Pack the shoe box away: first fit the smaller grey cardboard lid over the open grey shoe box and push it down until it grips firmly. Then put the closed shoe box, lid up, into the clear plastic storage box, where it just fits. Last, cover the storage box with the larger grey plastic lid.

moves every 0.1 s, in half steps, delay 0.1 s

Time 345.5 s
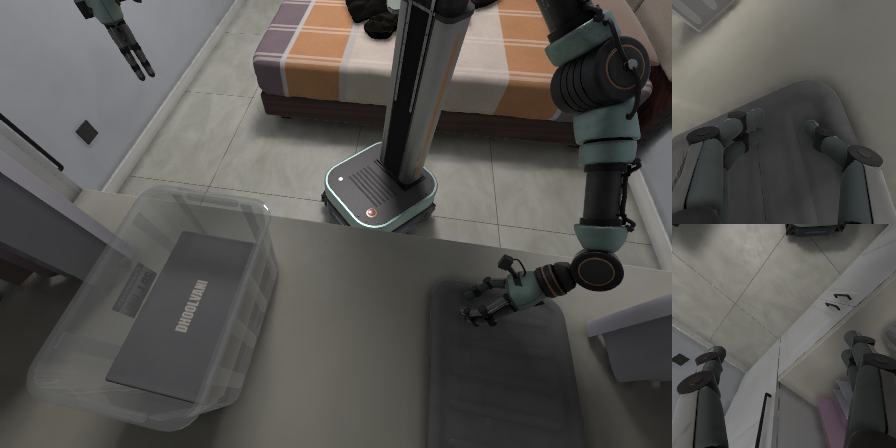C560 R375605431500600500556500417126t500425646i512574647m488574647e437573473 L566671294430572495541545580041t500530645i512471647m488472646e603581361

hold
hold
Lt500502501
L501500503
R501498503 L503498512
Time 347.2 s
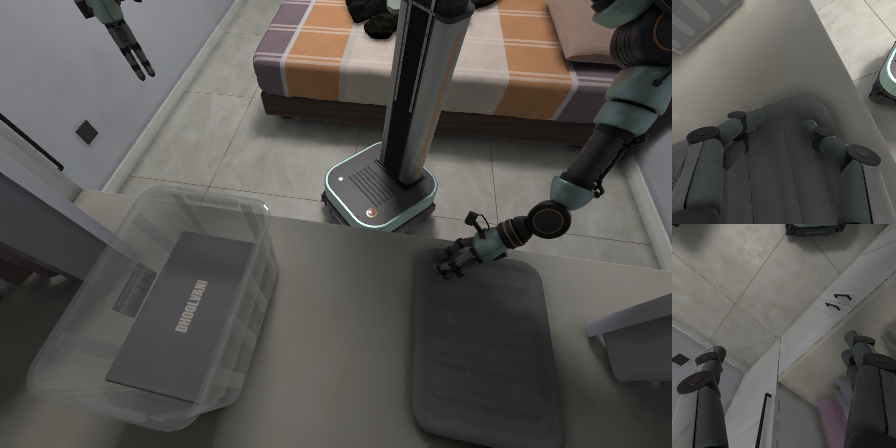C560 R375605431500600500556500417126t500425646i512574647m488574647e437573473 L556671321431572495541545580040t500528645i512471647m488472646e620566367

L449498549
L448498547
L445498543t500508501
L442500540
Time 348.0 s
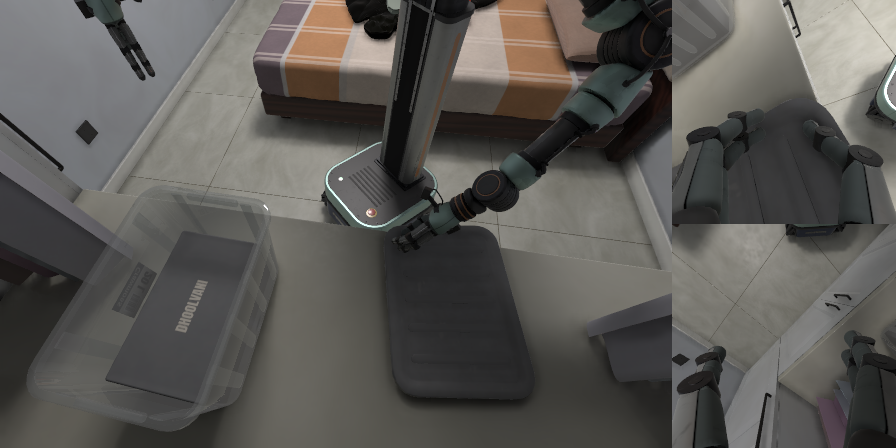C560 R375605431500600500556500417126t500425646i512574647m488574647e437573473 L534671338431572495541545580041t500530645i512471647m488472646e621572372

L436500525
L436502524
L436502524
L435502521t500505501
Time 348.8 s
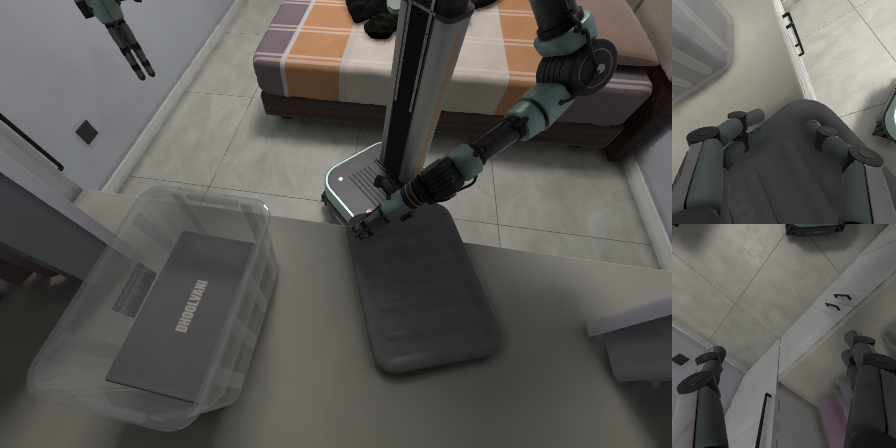C560 R375605431500600500556500417126t500425646i512574647m488574647e437573473 L508671347430572496541545580044t500532646i512471647m488472646e612593385

L434502514
L434502514t500502500
L432502513
L432502513t500502500
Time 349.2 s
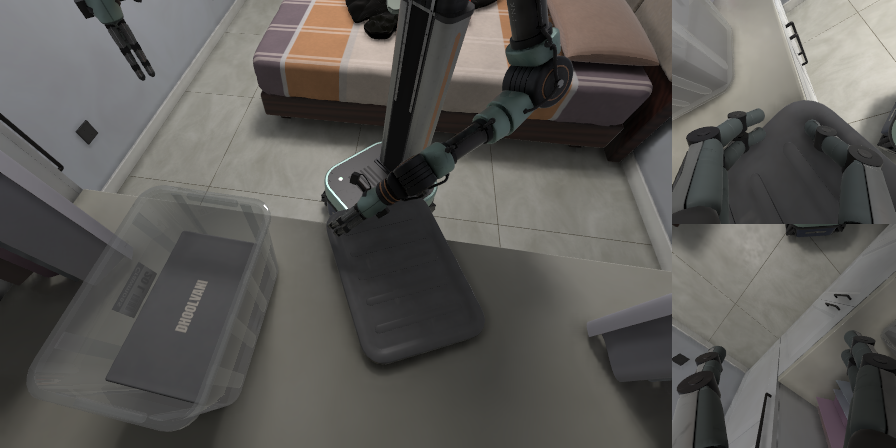C560 R375605431500600500556500417126t500425646i512574647m488574647e437573473 L495671350430572495541545580043t500532646i512471647m488472646e601603392

L432500513
L440500512t500502500
L444500512
L451500511t500501501
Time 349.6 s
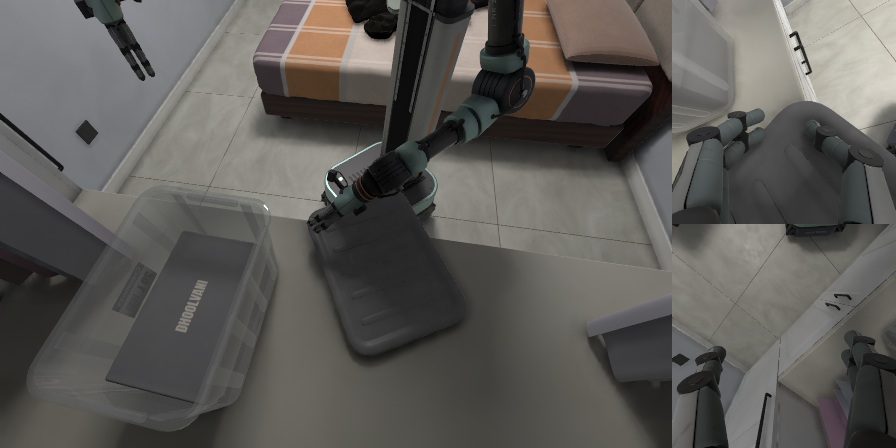C560 R375605431500600500556500417126t500425646i512574647m488574647e437573473 L482671353431572495541545580043t500531645i512471647m488472646e589611397

L458500509t500501501
L466500507
L471500506
L483500503t500501500
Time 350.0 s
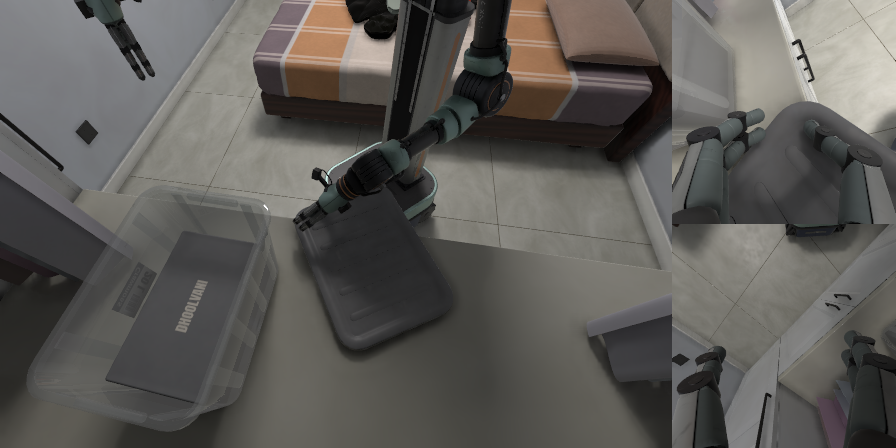C560 R375605431500600500556500417126t500425646i512574647m488574647e437573473 L473671354431572495541545579042t500531646i512471647m488472646e579614400

L492500503
hold
hold
L503486499
L505474498
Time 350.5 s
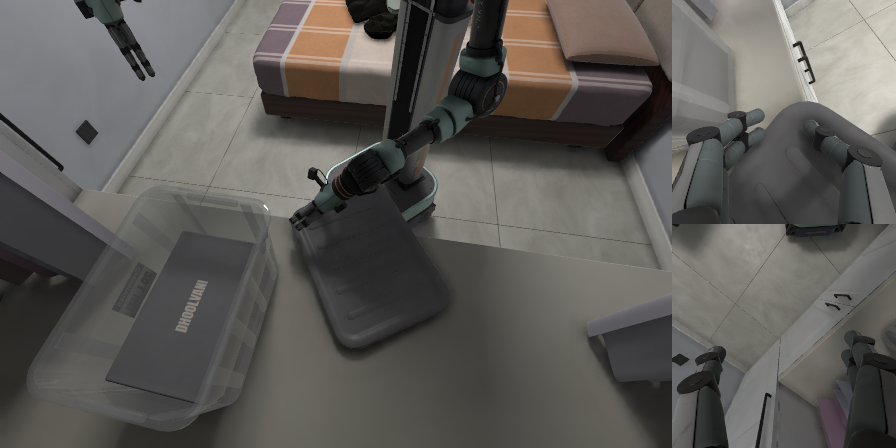C560 R375605431500600500556500417126t500425646i512574647m488574647e437573473 L471671354431572496541545580042t500530645i512471647m488472646e577614401

L505466498t500499500
L508466502497500501500t500499500
L524468511486496507500
L541472521474492513500
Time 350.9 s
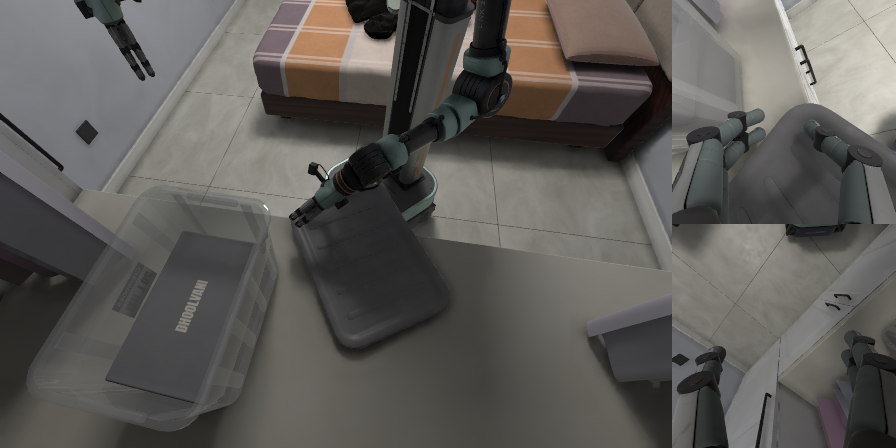C560 R375605431500600500556500417126t500425646i512574647m488574647e437573473 L472666354431572495541545579042t500531646i512471647m488472646e580614400

L556478532468490516500
L559482534468492518500
L567490537466492517500
L567494535467492515500
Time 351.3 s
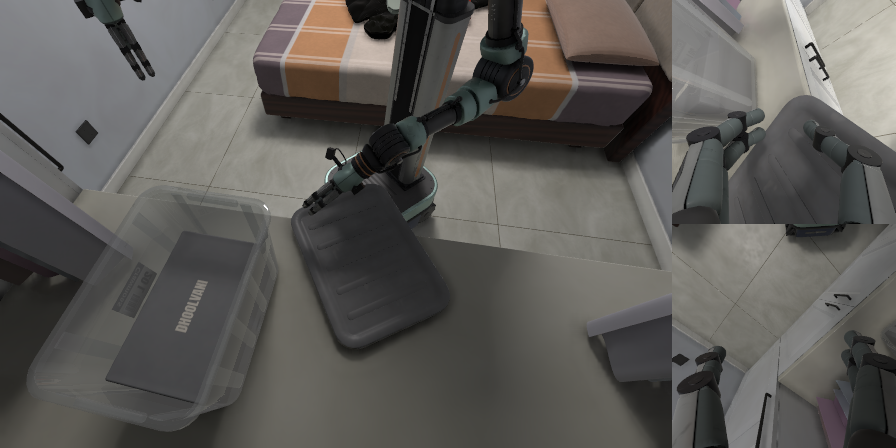C560 R375605431500600500556500417126t500425646i512574647m488574647e437573473 L482661359425562477531564570042t500530646i512471647m488472646e594610412

L570496534467490515500
L571496532467488515500
L573496533467488515500
L574494532466486513500
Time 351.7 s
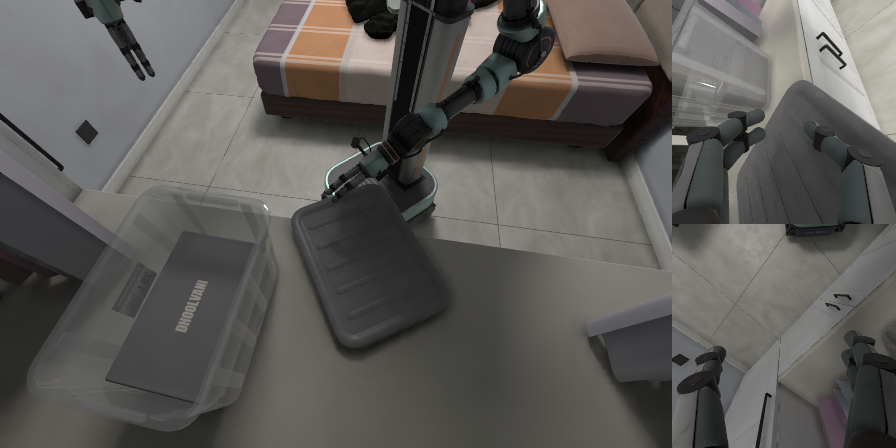C560 R375605431500600500556500417126t500425646i512574647m488574647e437573473 L497660365421546459519582555042t500530646i512471647m488472646e606603427

L577494529466484513500
L574492525467484514500
L573492527467484514500
L571492528466482513500
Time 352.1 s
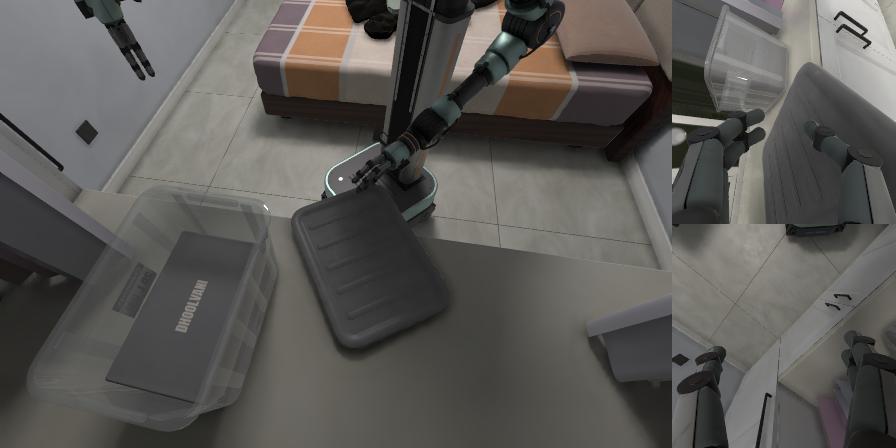C560 R375605431500600500556500417126t500425646i512574647m488574647e437573473 L512658371423527442506593535042t500530646i512471647m488472646e611595439

L574496532466480511500
L573500533466482511500
L572504535467482509500
L569508536467484509500
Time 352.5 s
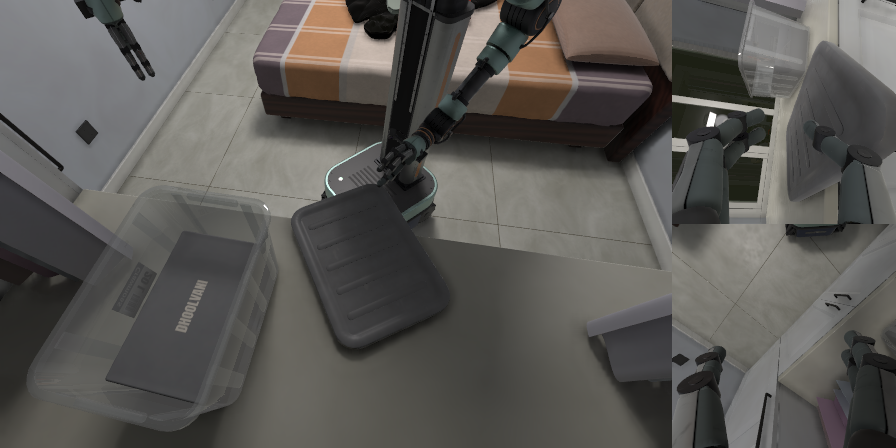C560 R375605431500600500556500417126t500425646i512574647m488574647e437573473 L527657377430506429496599512042t500530646i512471647m488472646e611593446

L568514540469484510500
L560520536470486508500
L534534507480492504500
L508552473
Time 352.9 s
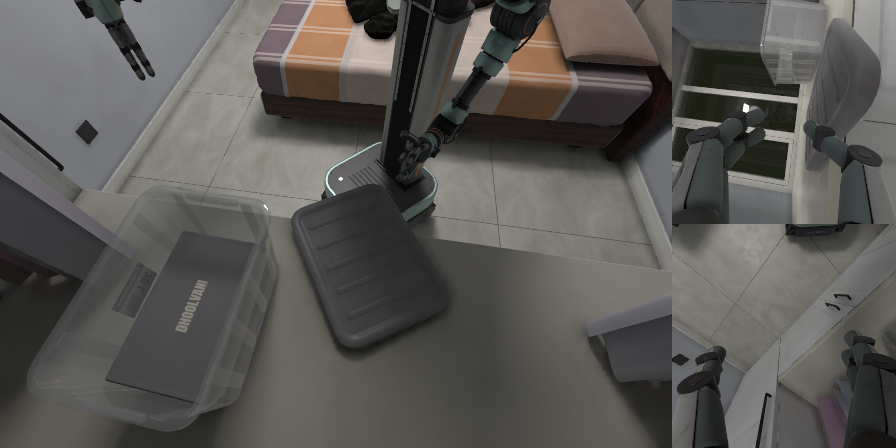C560 R375605431500600500556500417126t500425646i512574647m488574647e437573473 L541660384438485423490599490042t500530646i512471647m488472646e605596447

L494560451
L492562450
L493564453
L493560457
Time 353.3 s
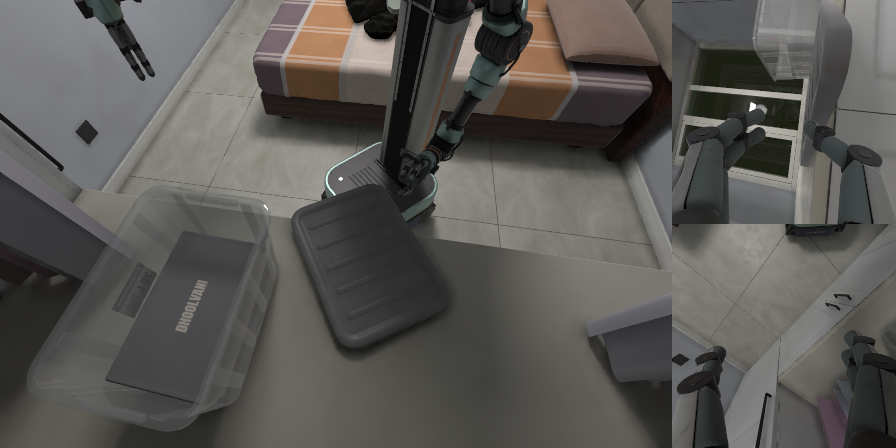C560 R375605431500600500556500417126t500425646i512574647m488574647e437573473 L541672377439482423489598486042t500530646i512471647m488472646e596606435

L495538472
hold
hold
hold
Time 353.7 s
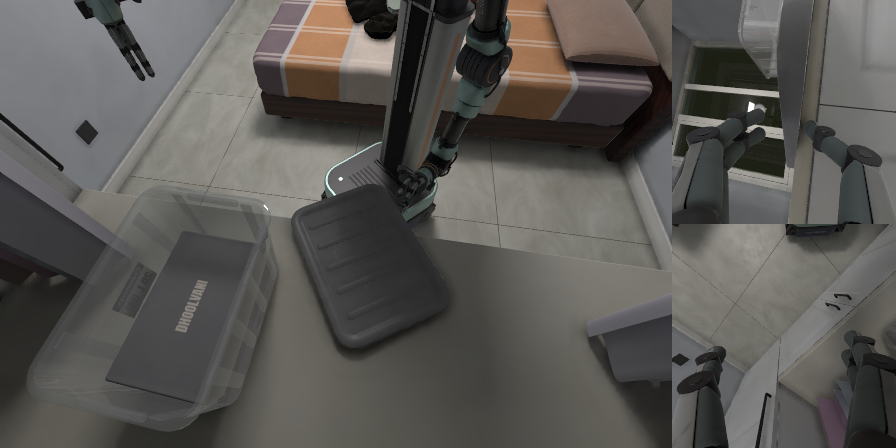C560 R374605431500600500556500417126t500425646i512574647m488574647e437573473 L540680371439482423489598486042t500530646i512471647m488472646e586612426

L502500501
L499500497
L486498483
L474498466
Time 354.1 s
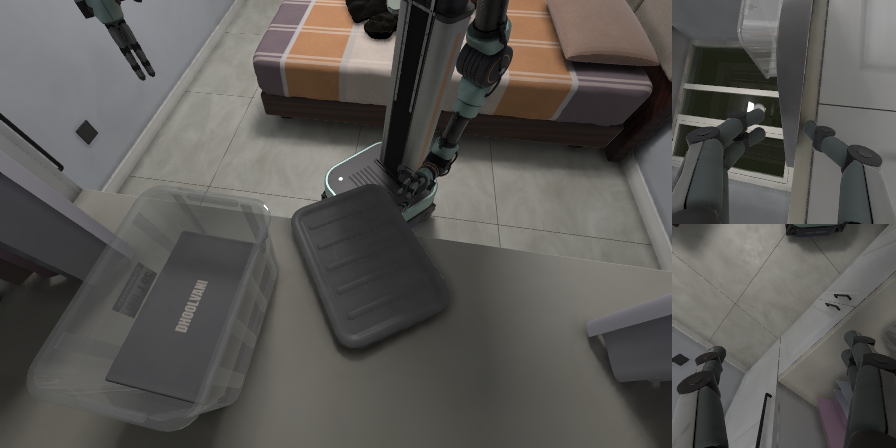C560 R375605431500600500556500417126t500425646i512574647m488574647e437573473 L540680371439482423489598486042t500530646i512471647m488472646e586612426

L470498460
L473498463
L472498465
L476498467
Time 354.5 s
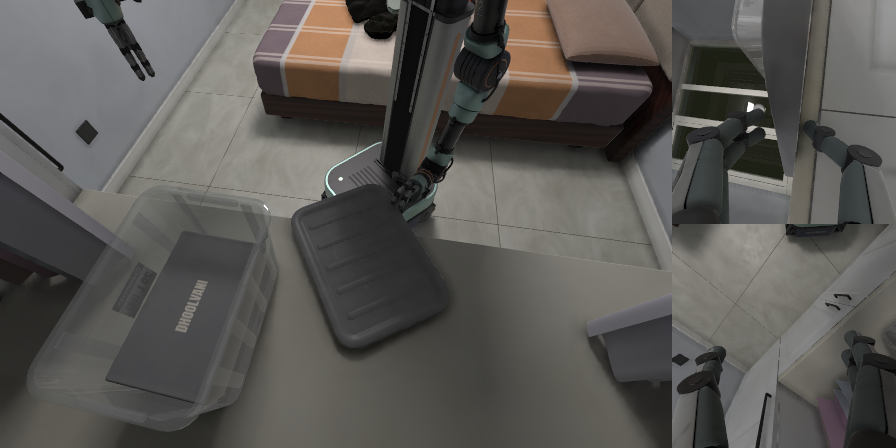C560 R374605431500600500556500417126t500425646i512574647m488574647e437573473 L534680363439482423489598486042t500530646i512471647m488472646e584613422

L485500480
hold
L502498501
L502498501
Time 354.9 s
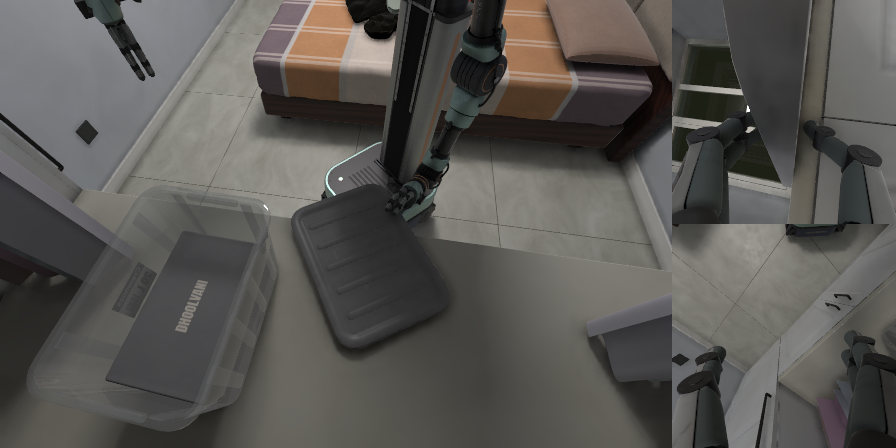C560 R375605431500600500556500417126t500425646i512574647m488574647e437573473 L531680359439482423489598486042t500530646i512471647m488472646e582614420

hold
hold
Lt500495500i500505500m500504500
hold
L502496501t500495500i500505500m500504500
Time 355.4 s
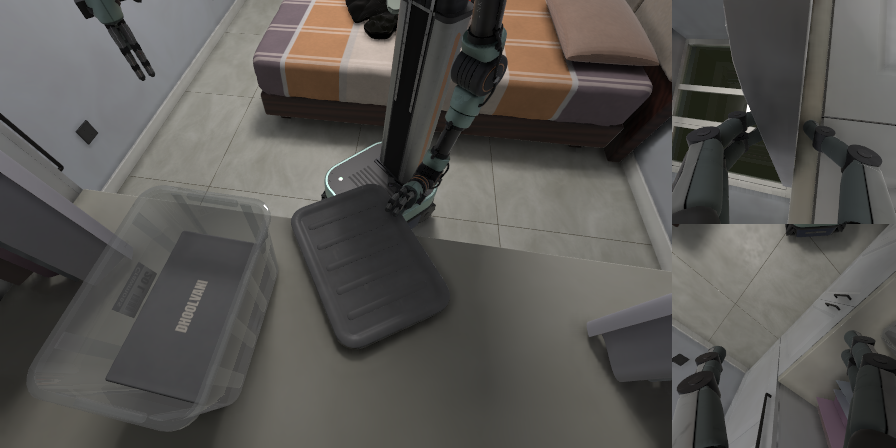C560 R375605431500600500556500417126t500425646i512574647m488574647e437573473 L531680359439482423489598486040t500530646i512472647m488472646e582614420

Lt500495500i500505500m500504500
Lt500495500i500505500m500504500
Lt500495500i500505500m500504500
Lt500495500i500505500m500504500
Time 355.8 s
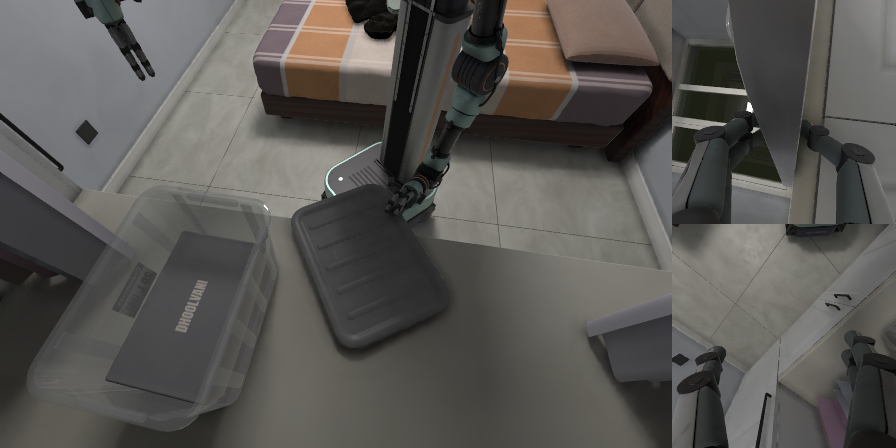C560 R375605431500600500556500417126t500425646i512574647m488574647e437573473 L531680359439483423489598486028t500523646i512478647m488477646e583614420

Lt500495500i500505500m500504500
Lt500495500i500505500m500504500
Lt500495500i500505500m500504500
Lt500495500i500505500m500504500
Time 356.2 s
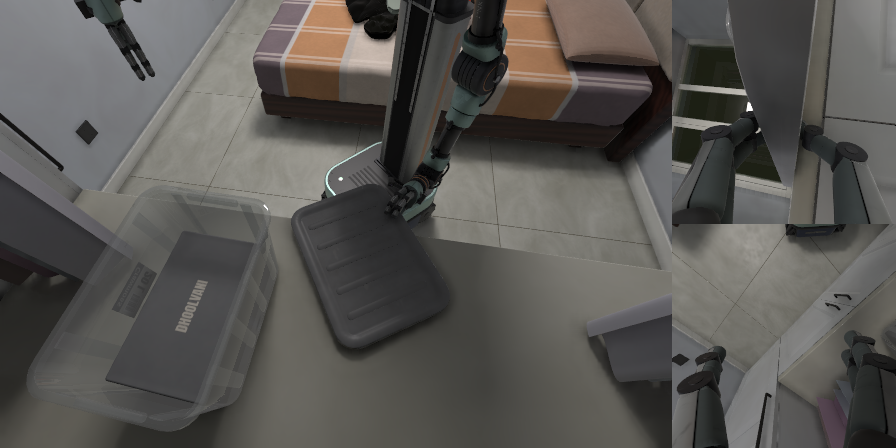C560 R375605431500600500556500417126t500425646i512574647m488574647e437573473 L531680359439482423489598486017t500517646i512484647m488482646e583614420

Lt500495500i500505500m500504501
Lt500495500i500505500m500504500
Lt500495500i500505500m500505500
Lt500495500i500505500m500505500
